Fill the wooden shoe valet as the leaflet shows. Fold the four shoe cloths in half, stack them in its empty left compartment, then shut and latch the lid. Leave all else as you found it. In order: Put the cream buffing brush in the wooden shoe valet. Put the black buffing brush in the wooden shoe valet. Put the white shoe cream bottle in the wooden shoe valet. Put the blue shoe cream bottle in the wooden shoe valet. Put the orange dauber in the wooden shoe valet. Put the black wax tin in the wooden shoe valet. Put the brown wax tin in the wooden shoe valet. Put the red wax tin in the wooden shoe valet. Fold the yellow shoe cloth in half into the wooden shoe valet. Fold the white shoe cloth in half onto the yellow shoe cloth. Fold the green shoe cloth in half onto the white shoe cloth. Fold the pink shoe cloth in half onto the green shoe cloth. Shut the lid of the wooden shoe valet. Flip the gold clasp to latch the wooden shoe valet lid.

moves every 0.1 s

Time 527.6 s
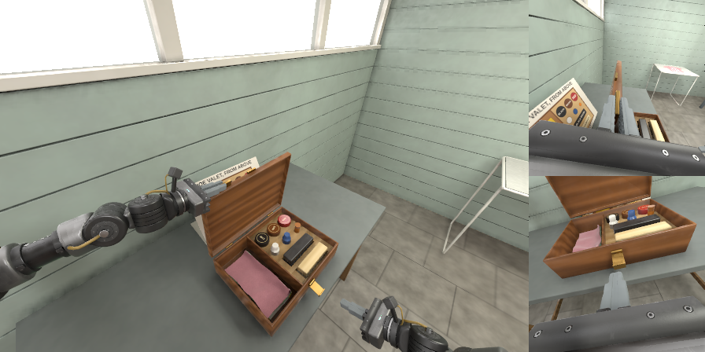C535 R562677323436542564571500571000e642598267 L468596374568517572571514430008e366588292 E500535

L521504479507500507500e507509503
L521505479507500507500e509510504
L521506479507500507500e510513503
L520507479507500507500e511517502
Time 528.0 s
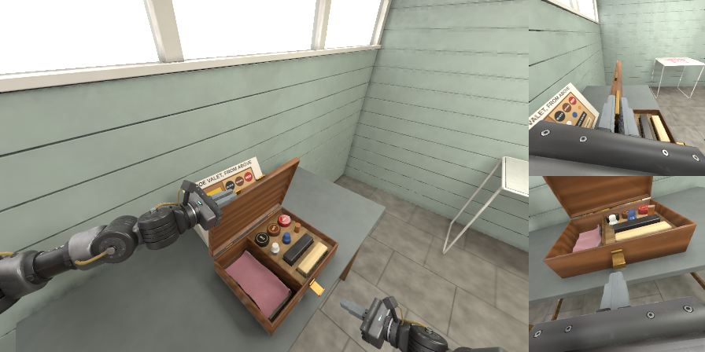C535 R562677323436542564571500571000e642598267 L476597366566516573569526432008e369593293 E500535

L520508480507500507500e513520501
L520510480507500506500e515522500
L520511480507500506505e517524499
L519512481507500507500e518527497
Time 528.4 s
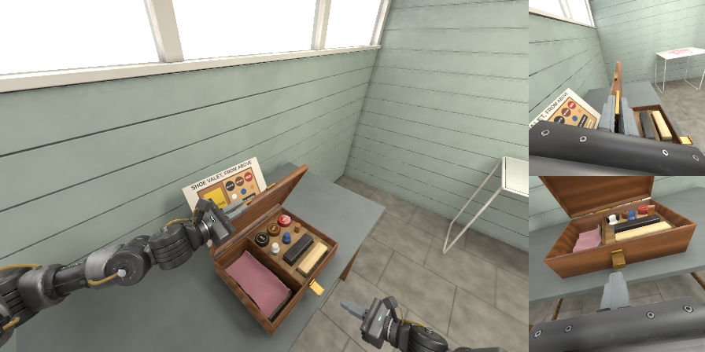C535 R562677323436542564571500571000e642598268 L485602357564515575565541436008e375601293 E500535

L519513481507500507500e520531494
L519514481507500507500e523534490
L518515482506500506500
L518516482506500507500
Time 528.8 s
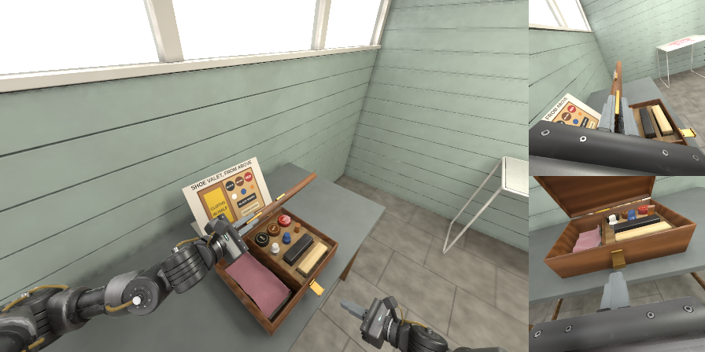C535 R562677323436542564571500571000e642598267 L492606350563514576561552440008e384614290 E500535

L517516483507500507500
L517518483507500507500
L517518484507499507500
L516519484506499507500
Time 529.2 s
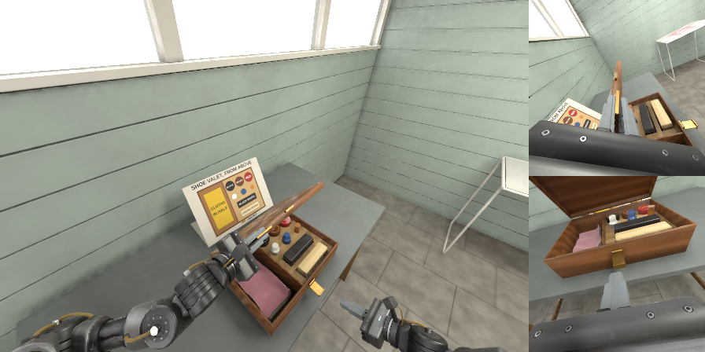C535 R562677323436542564571500571000e642598268 L500614342561513578554566447008e395628282 E500535

L516520485506500506500
L515520485507500506500
L515521486507500507500
L514522486507500507500
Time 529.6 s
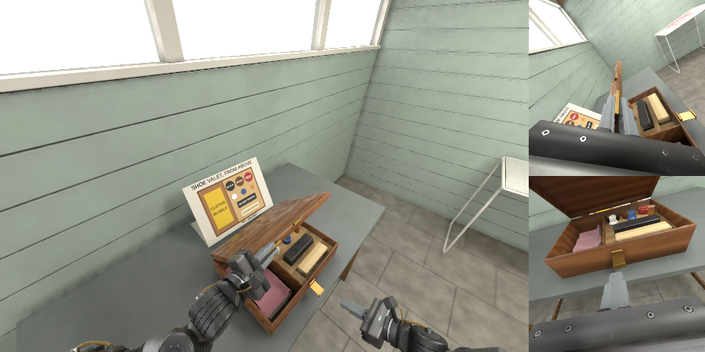C535 R562677323436542564571500571000e642598268 L507622336560511579546576454008e405638272 E500535

L513522487507499507500
L513523488506499506500
L512524488506500506500e512509485
L512524489507500507500e511508487
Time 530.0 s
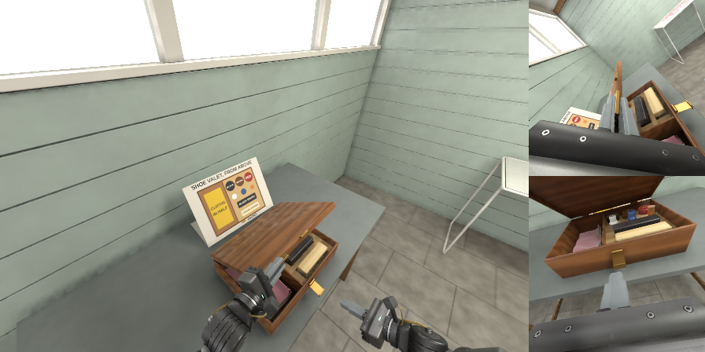C535 R562677323436542564571500571000e642598268 L512632331559509580539584462008e411643264 E500535

L511525490507500507500e510507487
L510525490507500506500e510506488
L510526491507500506500
L509526492506500506500
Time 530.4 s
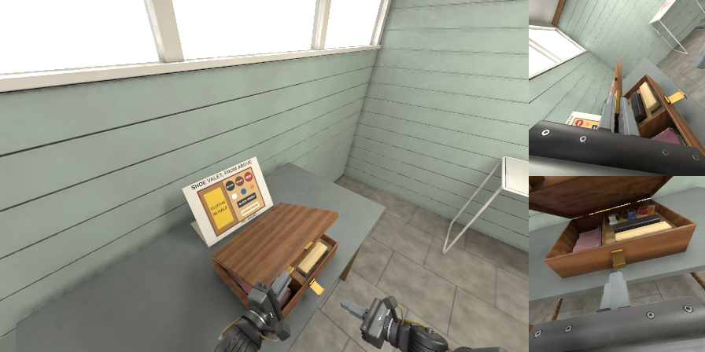C535 R562677323436542564571500571000e642598268 L516642326558506581529591471008e415646259 E500535

L509527492507500507500
L508527493507499507500
L507527494507499507500
L507527495506500506500
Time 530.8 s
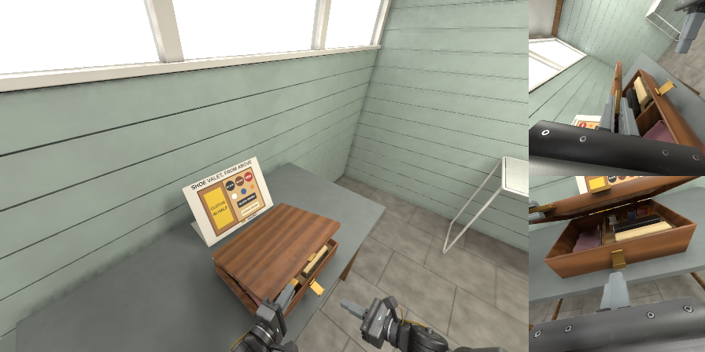C535 R562677323436542564571500571000e642598268 L520654323557504582520596481008e419647254 E500535

L506527495506500506500
L505527496506500506500
L504525497506500506500
L504522498505500505500
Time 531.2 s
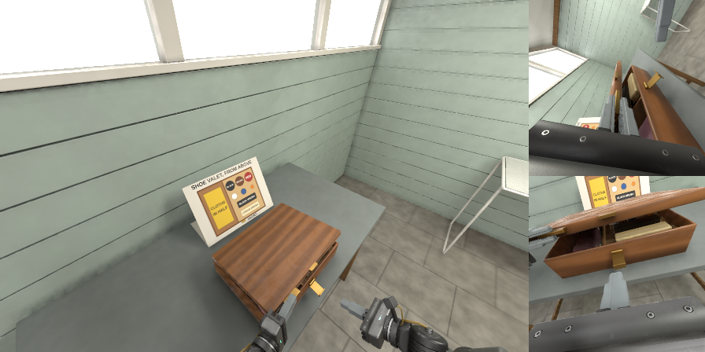C535 R562677323436542564571500571000e642598268 L522664321557502582511599490008e423648252 E500535

L503518499504500504500
L502513500503500503500
L502510500502500502500
hold
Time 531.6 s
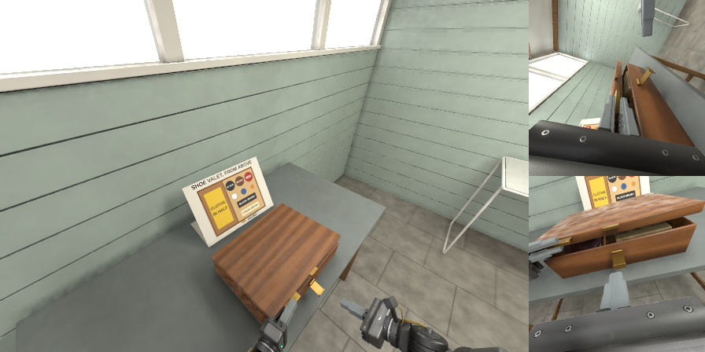C535 R562677323436542564571500571000e642598268 L522670321557501582506600494008e426649251 E500535

L501502501
L501500501500500499500e501499504
hold
hold
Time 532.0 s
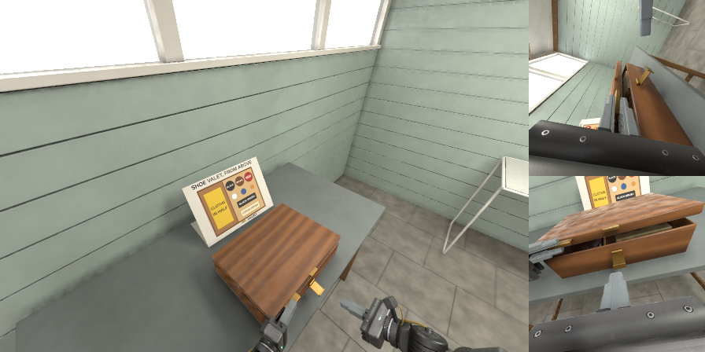C535 R562677323436542564571500571000e642598267 L522670320557501582506600495008e426649251 E500535

hold
R498504501 L501500501
R497508503 L501501501
R495513506 L501503501501500500500
R495516508e488512509 L500504501
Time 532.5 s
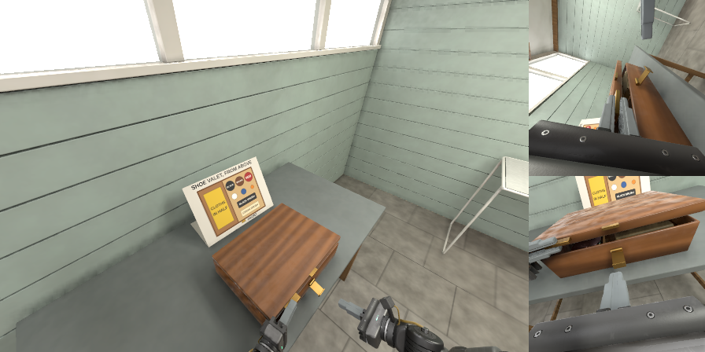C535 R561680324436542564571500571000e640600269 L523671321557501582505600495008e426649251 E500535

R493518508e487513510 L500505501501500500500
R493519508 L500505501501500500500
R493519508 L500505501501500501500
R493518508 L500505501501500501500
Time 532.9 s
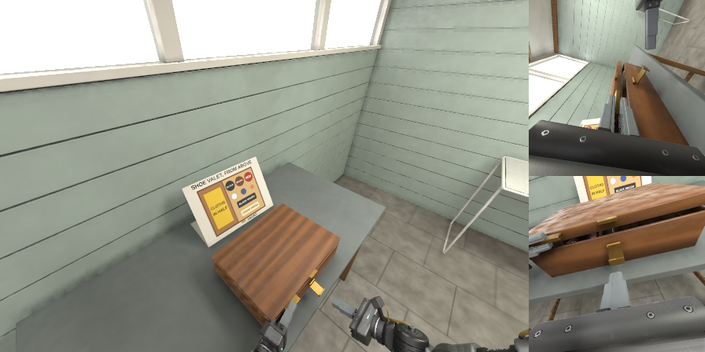C535 R558688327436542564570500571000e634606272 L523673320557501582503600497008e427649251 E500535

R494519508 L500505501501500501500
R494518508 L500505500
R494515506 L500504500501500500500
R496510505 L500503500
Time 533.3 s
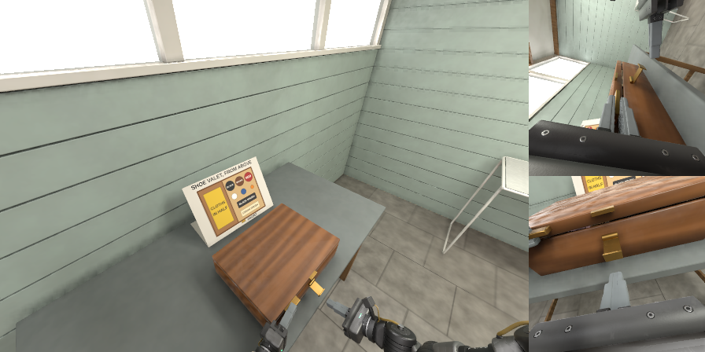C535 R556694330436542564571500571000e629612273 L523675320557500582502600498008e428649250 E500535

R498505502
hold
L499500501
hold
hold
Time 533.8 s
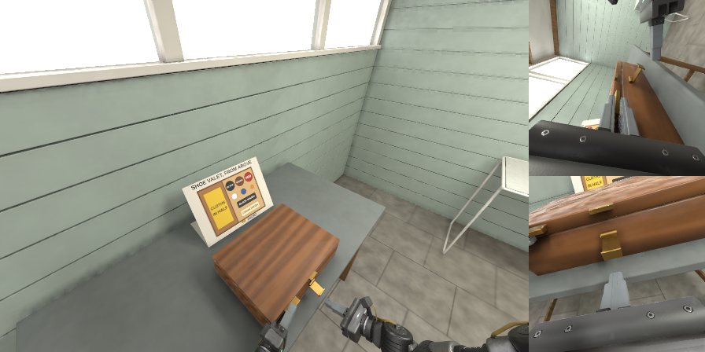C535 R555696331436542564571500571000e628613274 L523676320557500582502600499008e428649250 E500535

R494501506
R488502512
R485501514
R488500512
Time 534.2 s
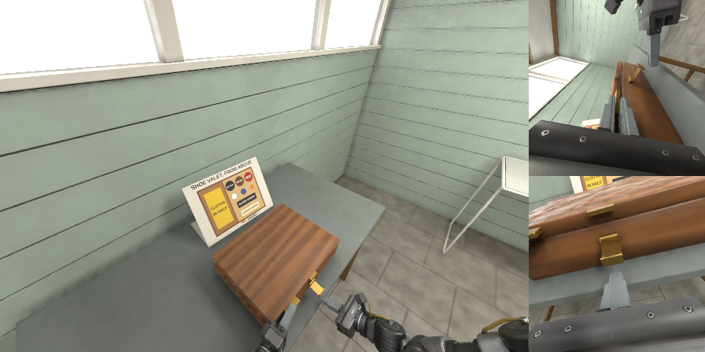C535 R551697335436542564571500571000e625614276 L523676320557500582502600499008e428649250 E500535

R492499508e494499509
R495499506
R497497503
R498495501
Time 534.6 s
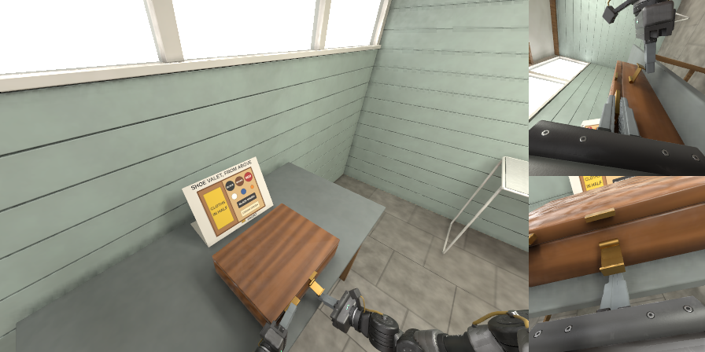C535 R549696337436542564571500571000e623614279 L523676320557500582502600499008e428649250 E500535

R500492499
R502490498
R502489498
R502490499
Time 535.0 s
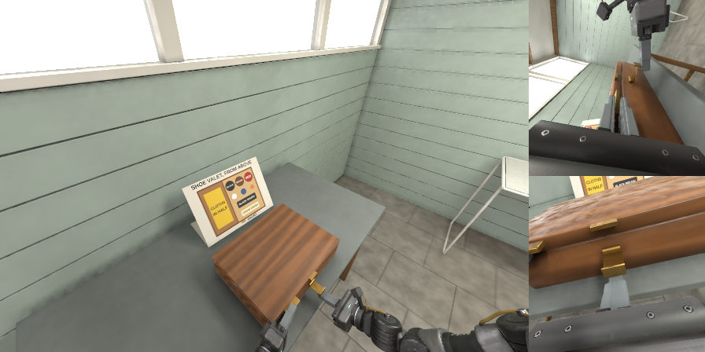C535 R549692337436542564571500571000e626611278 L523676320557500582502600499008e428649250 E500535

R500490499
R500490500
R499489500
R499489501
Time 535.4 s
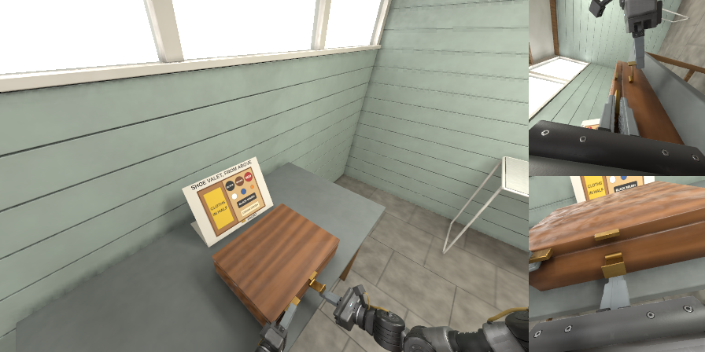C535 R550689336436542564571500571000e629609278 L523676320557500582502600499008e428649250 E500535

R498490502
R498491502
R497491503
R496491503
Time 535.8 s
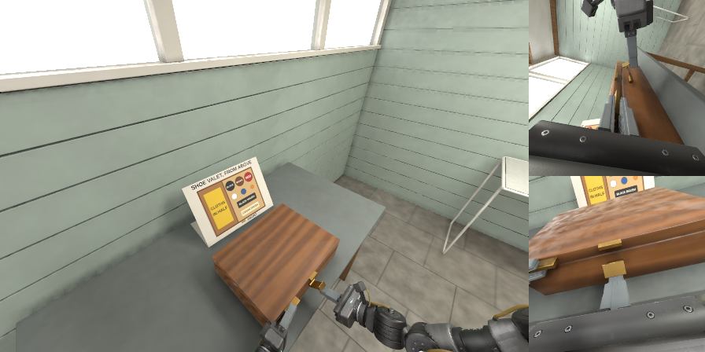C535 R549685337436542564571500571000e630606279 L523676320557500582502600499008e428649250 E500535

R496492504
R496494504
R496496503
R496496503
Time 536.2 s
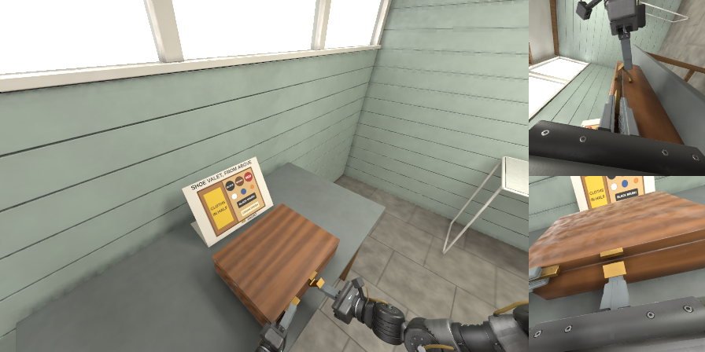C535 R547682338436542564571500571000e630605279 L523676320557500582502600499008e428649250 E500535

R497497503
R497497503
R497498502
R498498502
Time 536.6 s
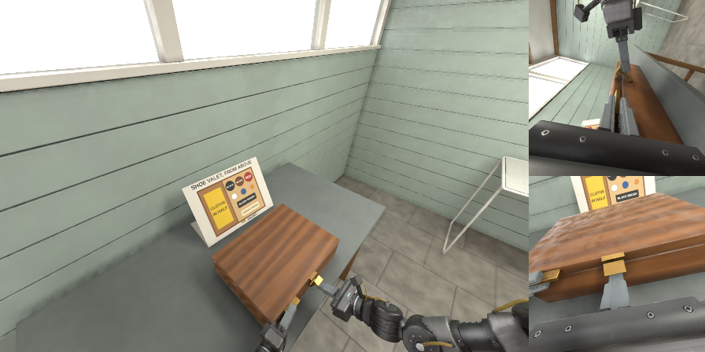C535 R547681339436542564571500571000e630605280 L523676320557500582502600499008e428649250 E500535

hold
hold
hold
R498499502
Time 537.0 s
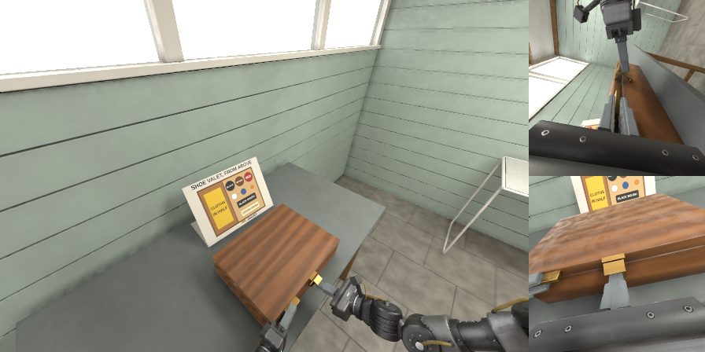C535 R546680340436542564571500571000e630605280 L523676320557500582502600499008e428649250 E500535

R497498503499500499500
R496498503e498496507
R497498503
R496499504
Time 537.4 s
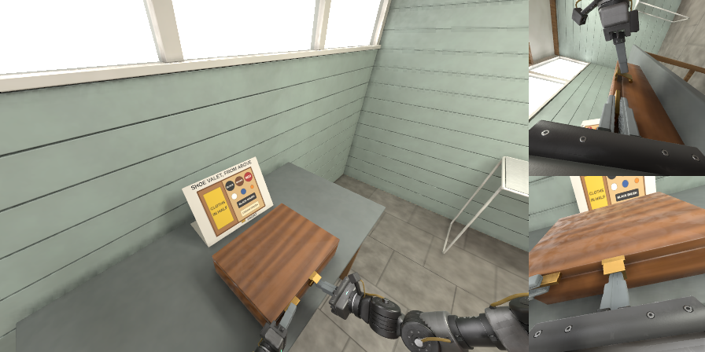C535 R546680340436544564571500571000e630603282 L522676320557500582502600499008e428649251 E500535

R495498504
R494498505
R493498506
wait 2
R495498504
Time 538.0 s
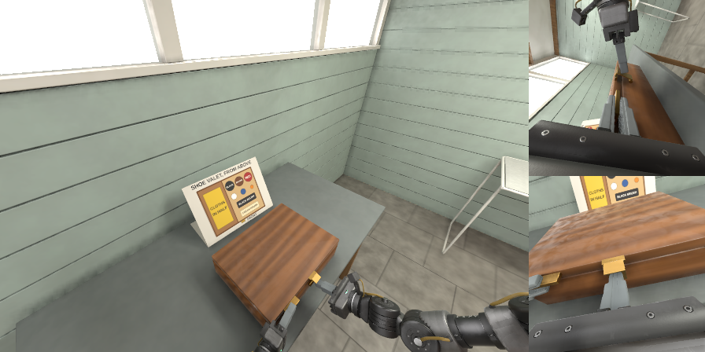C535 R545680341436544564571500571000e629603283 L522676321557500582501600499008e428649251 E500535

R496498503
R498498501
R499498500
L499500501
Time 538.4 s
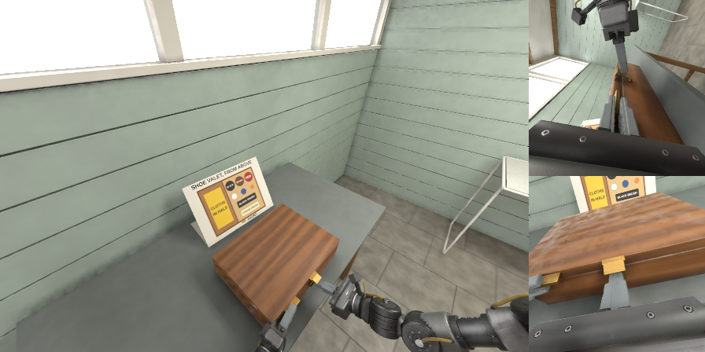C535 R546680340436544564571500571000e630603282 L523676320557500582501600499008e428649250 E500535

R499499500 L500501501
hold
R500500500 L500501501
hold
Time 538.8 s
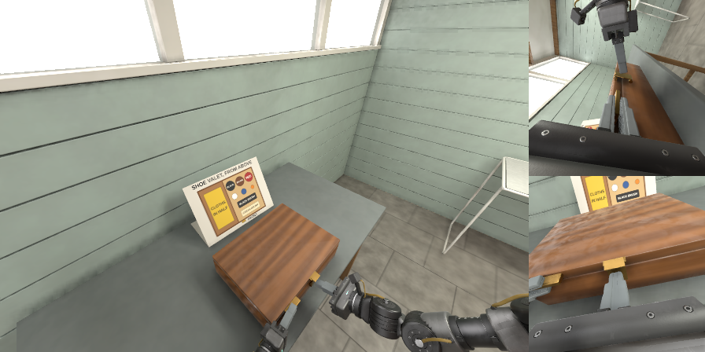C535 R546679340436543564571500571000e630603282 L523676320557500582502600499008e429649251 E500535

hold
hold
R499501502
R497500503
R496500504
